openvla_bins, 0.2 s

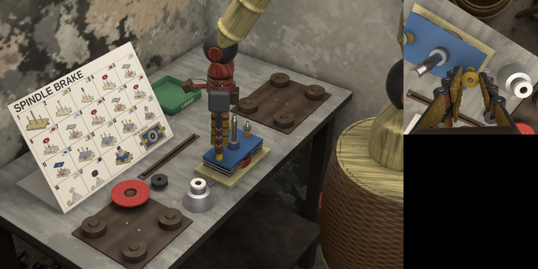R 45 21 1617, 0 81 58, -8 58 -81, 27. Base. Camera 1072, -1 -81 -58

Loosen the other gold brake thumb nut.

128 128 129 127 58 77 34 128 128 128
